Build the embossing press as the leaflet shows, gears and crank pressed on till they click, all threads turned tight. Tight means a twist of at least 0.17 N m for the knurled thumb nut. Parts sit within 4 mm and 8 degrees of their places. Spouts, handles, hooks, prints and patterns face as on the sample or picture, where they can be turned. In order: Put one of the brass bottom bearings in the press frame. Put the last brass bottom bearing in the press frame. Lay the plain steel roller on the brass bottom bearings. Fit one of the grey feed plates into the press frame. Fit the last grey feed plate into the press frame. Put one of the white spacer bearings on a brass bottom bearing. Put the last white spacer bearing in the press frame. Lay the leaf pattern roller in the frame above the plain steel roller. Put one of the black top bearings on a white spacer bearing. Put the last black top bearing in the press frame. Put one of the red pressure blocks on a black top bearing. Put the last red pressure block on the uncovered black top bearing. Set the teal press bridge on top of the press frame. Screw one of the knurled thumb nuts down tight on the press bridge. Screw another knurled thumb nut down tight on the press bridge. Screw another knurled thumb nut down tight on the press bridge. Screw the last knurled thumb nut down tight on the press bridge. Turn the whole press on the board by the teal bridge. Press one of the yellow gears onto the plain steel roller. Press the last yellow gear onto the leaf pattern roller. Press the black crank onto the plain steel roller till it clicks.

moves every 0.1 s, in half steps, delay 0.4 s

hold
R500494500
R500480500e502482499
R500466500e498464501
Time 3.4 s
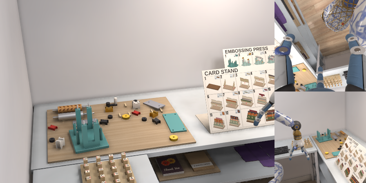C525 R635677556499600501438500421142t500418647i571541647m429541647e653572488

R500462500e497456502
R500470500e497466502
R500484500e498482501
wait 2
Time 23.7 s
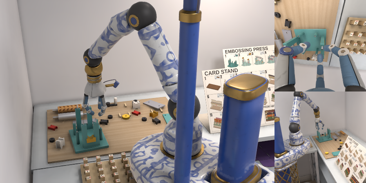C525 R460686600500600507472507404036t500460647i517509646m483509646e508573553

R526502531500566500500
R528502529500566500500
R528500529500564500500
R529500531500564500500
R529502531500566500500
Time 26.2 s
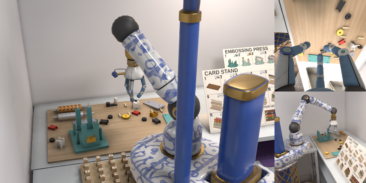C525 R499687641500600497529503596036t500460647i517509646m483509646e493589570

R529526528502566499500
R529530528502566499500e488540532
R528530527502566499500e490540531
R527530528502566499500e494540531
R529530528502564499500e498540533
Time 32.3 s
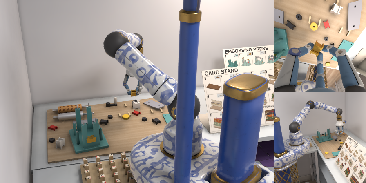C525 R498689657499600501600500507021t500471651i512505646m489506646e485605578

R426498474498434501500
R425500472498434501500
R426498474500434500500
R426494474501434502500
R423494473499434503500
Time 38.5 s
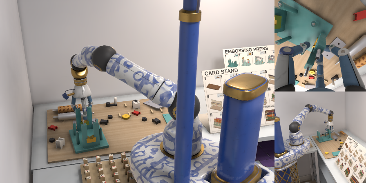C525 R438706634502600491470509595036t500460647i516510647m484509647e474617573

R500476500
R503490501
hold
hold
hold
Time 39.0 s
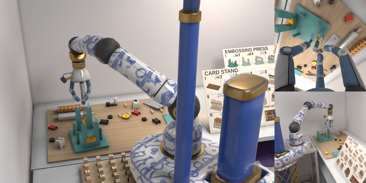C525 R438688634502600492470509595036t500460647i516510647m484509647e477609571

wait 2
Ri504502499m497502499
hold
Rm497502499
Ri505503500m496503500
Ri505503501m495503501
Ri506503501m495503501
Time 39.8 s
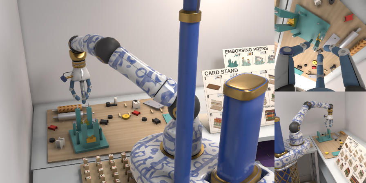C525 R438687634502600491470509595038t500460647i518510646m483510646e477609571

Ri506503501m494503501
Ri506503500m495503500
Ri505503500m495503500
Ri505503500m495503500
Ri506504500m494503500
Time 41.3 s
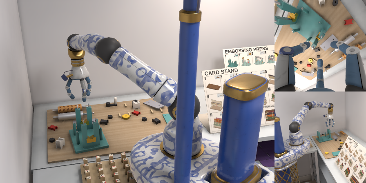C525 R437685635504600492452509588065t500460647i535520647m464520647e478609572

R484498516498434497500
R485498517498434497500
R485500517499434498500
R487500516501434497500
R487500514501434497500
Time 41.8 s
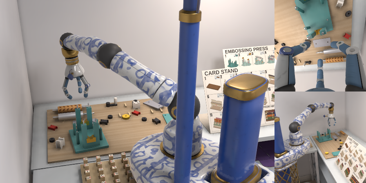C525 R433684640511599495411512544065t500460647i535520647m464520647e478617580

R487500514501434497500
R487500514501434497500
R489500515501434497500
R487504516503434498500
R484510519503434498500
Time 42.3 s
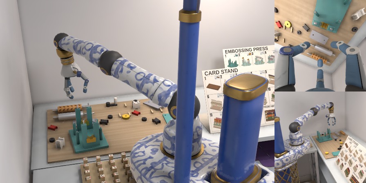C525 R429685644515599503403515482065t500460647i535520647m464520647e479627586

R481518518503432498500
R482530520503434498500e491494484
R485542517504434499500e487488482
R485550517503434501500e493490483
R485554517503434501500e497494492
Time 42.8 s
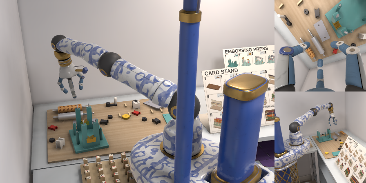C525 R425686649512598514433518428065t500460647i535520647m464520647e478628586

R488556518504434499500
R490554517506438501500
R490550514504446502500
R491542508503466501500
R496534505500484500500
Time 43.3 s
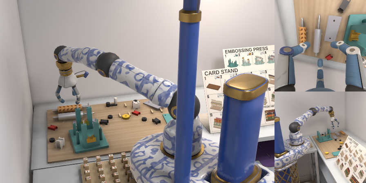C525 R421699654501598522488522403065t500460647i535520647m464520647e476627583

R498522501500494500500
R501510502
R500502500501500502500
hold
hold
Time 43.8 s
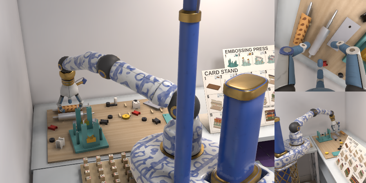C525 R419711657494597523522524405065t500460647i536520647m464520647e477630585

hold
hold
R501510502
R501522504
R500532507499500498500
R498538508
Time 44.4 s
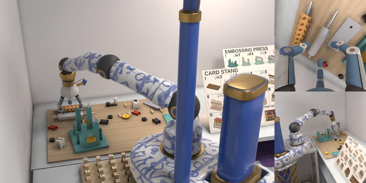C525 R419712657493597523522524406065t500460647i536520647m464520647e477630585

R497540509
R497538509
R498530508
R499522506
R499514503
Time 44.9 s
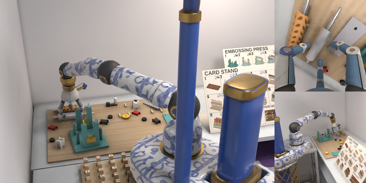C525 R419719659494597523522524405065t500460647i535520647m464520647e477637587

hold
R501502502
Ri500501500
hold
Ri501502501m500501501
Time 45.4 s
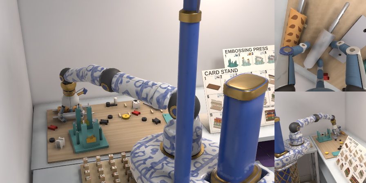C525 R418726660494597523522524405065t500460647i536520647m464520646e478646590

hold
Ri502502501
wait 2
Rt500521500i486491500m514491500
Rt500520500
Rt500520499i487492500m512493500
Rt500523496m506495500
Rt500525495i493493499m502495500
Rt500524494i495492499m501494500
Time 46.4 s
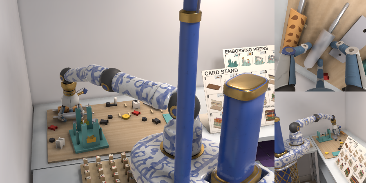C525 R418726660494597523522523405053t500469648i532519648m469518648e478646590

Ri496491499m499493500
hold
hold
R498490497
R498468497500504500500
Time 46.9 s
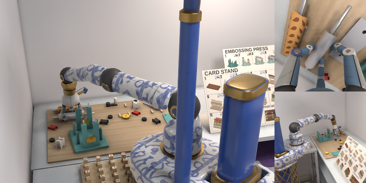C525 R419725661494597523522524405046t500475651i529521649m474519649e479646590

R500438493500514500500
R506414488498528501500
R509396484498538501500
R509388484497546499500
R512390479497554499500
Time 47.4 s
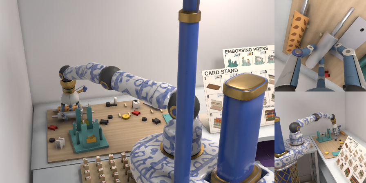C525 R418721660495597523520524405046t500477651i528523650m473521650e478644590

R517398476497560499500
R520420472498564501500
R520446472497566502500
R518470473497566502500
R516488477498566501500
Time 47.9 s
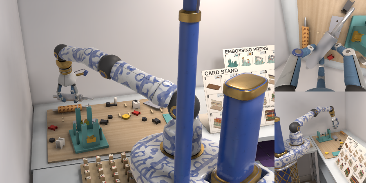C525 R421694656503598521479521405046t500478651i528523650m473521650e478631587

R514496478499568503500
R512498479498566504500
R511496480498566504500
R510498483498566504500
R511498480498566504500
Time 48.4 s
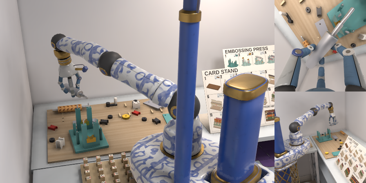C525 R426684649512598514426518435046t500478651i528523650m473521650e478627586

R512496479498566504500e496478483
R514494478499566503500e494472477
R514496478499566503500
R516496477499566503500
R516496477499566503500
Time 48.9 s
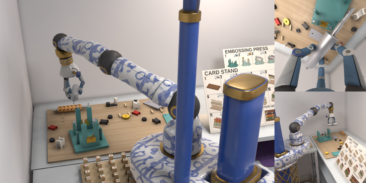C525 R428685643514599503401514491046t500478651i528523650m473521650e479626585

R516496477502566503500
R516496477504566502500
R516496477503566501500
R516496477503566501500e496474466
R516496477503566501500e495476462
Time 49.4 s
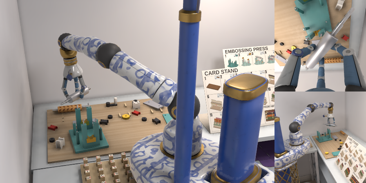C525 R432685637510599494415511552046t500478651i528523650m473521650e478617579

R516494477504566499500
R516496477504566499500
R516496477504566499500
R516496477504566499500
R515496475503566501500
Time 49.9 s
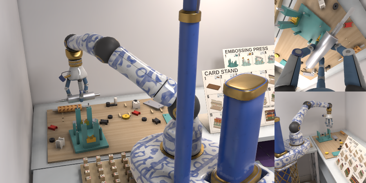C525 R436684631504600493463508592046t500478651i528523650m473521650e477608569

R516496474503566501500e496486459
R515496475504566499500
R515496475504564499500
R516496477503564498500
R516498477503566498500
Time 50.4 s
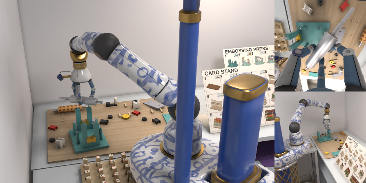C525 R440684625499600495525505597046t500478651i528523650m473521650e477601559

R513498476503566498500
R511496478502560496500
R512498482501552497500e490508471
R508508487501536497500
R504516492501518497500
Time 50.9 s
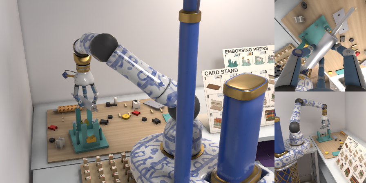C525 R444684618498600499577502563046t500478651i528523650m473521650e477598548

R502512496500508500500
hold
hold
hold
R501498502
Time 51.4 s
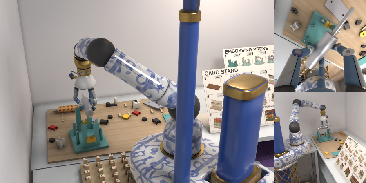C525 R446687615499600500595500533046t500478651i528523650m473521650e474600542

hold
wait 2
R493502497497496499500
R489512498494494499500
R492534498496496498500
R497552499
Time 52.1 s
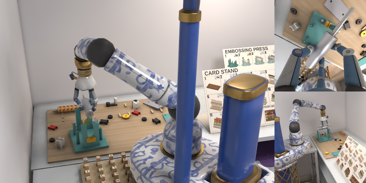C525 R447687615499600501595501532046t500478651i528523650m473521650e474601542

R500560500
R502560499
R502552499
R500544500
R500532500e491520504
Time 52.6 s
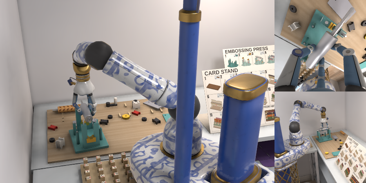C525 R445695614501600498594500535046t500478651i528523650m473521650e472605544

R502520499e493516500
R502508499
hold
hold
hold
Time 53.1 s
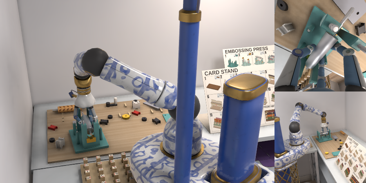C525 R445709614501600498594500535046t500478651i528523650m473521650e468611546

hold
hold
R500494500
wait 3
R502504499
R502510499
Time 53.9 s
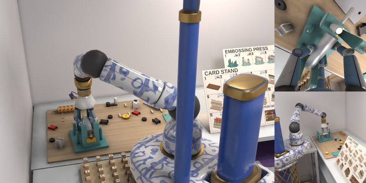C525 R445711614500600498594500535046t500478651i528523650m473521650e468612546

R500510500
R500508500
R502504499
R502500499
hold
R501498502
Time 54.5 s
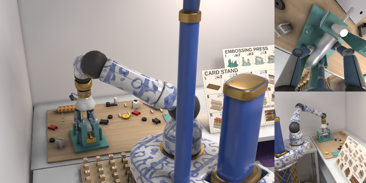C525 R445713614500600498594500535046t500478651i528523650m473521650e468613547

hold
hold
hold
Rt500486499i521512500m480512500
Rt500487496i524514500m477513500
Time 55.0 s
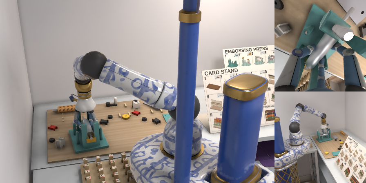C525 R445714614500600498594500535046t500478651i528523650m473521650e468614547

Rt500488495i524514499m476514499
R500502500t500488498i521512496m486508498
Rt500495502i516507495m499501499
Rt500499503i511502494m505497500
Ri508499495
Rt500502501
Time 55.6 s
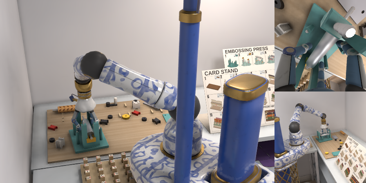C525 R445714614500600498594500535086t500465647i547535651m450534650e468613547

Rm502499500
hold
hold
hold
R500478510
R500458510
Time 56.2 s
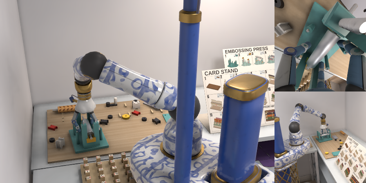C525 R445714613500600498594500534086t500463650i548534648m454532649e467614546

R500438510
R500422510
R498414508e518466495
R499416506e517470493
R498436501t500501500i506501498e514476495
R500458500t500504499m499498499e509484499
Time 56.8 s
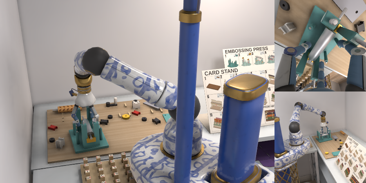C525 R445705613500600498594501534086t500463650i548534647m454532649e469609545

R501478502t500505498m498497498e504492499
R500490500t500505498e503498501
R500496500t500503498m498498498e501500502
Rt500502499
Rt500501499
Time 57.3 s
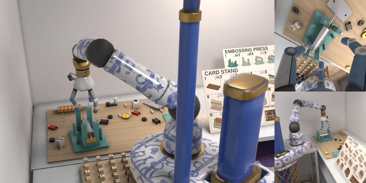C525 R445688614500600498594501535090t500465649i559536644m454531649e474601543

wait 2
Rt500498501m498501500
Rt500485504i503501501m493504501
Rt500467504i508503502m485508501
Rt500459500i510504502m481511500
Rt500464496i508503502m484509499
Ri504502501
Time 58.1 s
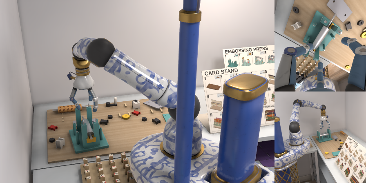C525 R445687614500600498594500535088t500469647i559536644m452528647e474601543

Rt500490497
Rt500497499
hold
R499492503t500511500i495497500m505497500
R497478507t500513500i490494500m510494500
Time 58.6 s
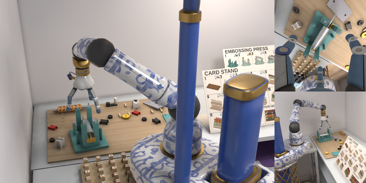C525 R445687614500600498594500535142t500421648i571541646m430541647e474601543

R490476528t500511500i490494500m510494500
R478488559501500502500t500507500i490494500m509495500
R466498584t500506500i490494500m509495500
R461500598501500502500i490494500m509495500
R460502603504500502500t500505500i490494500m509495500
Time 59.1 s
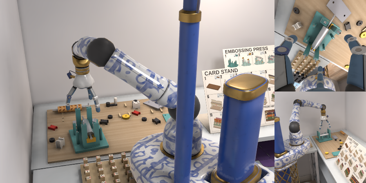C525 R445685615500600498594500535134t500427647i566538647m434538647e474601544

R460506603t500506500i490494500m509495500
R466526582t500507500i490494500m509495500
R481558550t500508500i496498500m509495500
R490566521t500508500i496498500m504498500
R495554506t500508500m504498500e491530501
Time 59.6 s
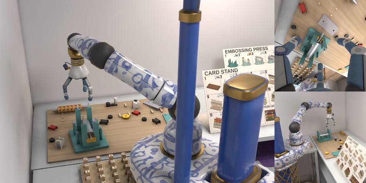C525 R436683637500600499594500535105t500437647i550529647m448530647e473613566

R498534501t500503500i499500500m500500499
R500516500t500509499i483490497m517490497
R501504502501500502500t500501500i499499500m501499500
R500500500t500507499i493496499m507496499
Rt500500501i507504501m493504501
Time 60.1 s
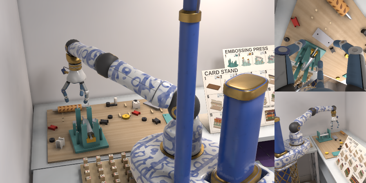C525 R431696649500600499594501535083t500449647i542524647m458525647e475628582

Rt500501500
Rt500498500
Rm498501500
hold
hold
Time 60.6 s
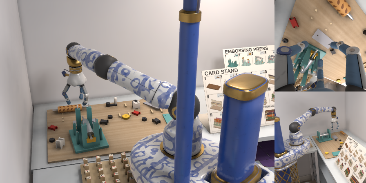C525 R430698649499600500594501535067t500456647i535520646m465520646e475629581

R500514500
R500532500
R500550500
R500560500
R500566500500502500500
R500566500
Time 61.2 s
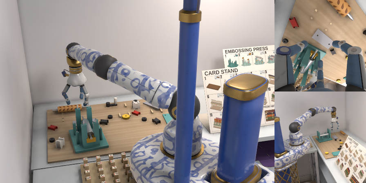C525 R431699649499600500594501535076t500454647i540523647m460523647e474629581

R500566500
R500564500
R500550500
R501534497
R502520499
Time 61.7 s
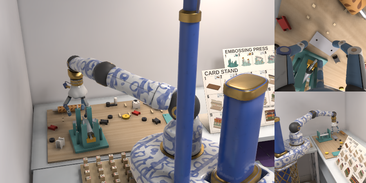C525 R431716649499600500594501534076t500454647i540523647m460523647e473637582

R500508500
R500506500500500500500
hold
R500506500
hold
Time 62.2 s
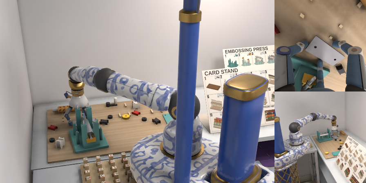C525 R431727649499600500594501534076t500454647i540523646m460523646e473643583

hold
R500510500t500505497i496497496m504498497
R500512500
R500514500t500506496i494496494m507496495
R500514500t500507494i495497494m508495494
Rt500508494i495498494m508495494
Rt500509494i499500499m501499500
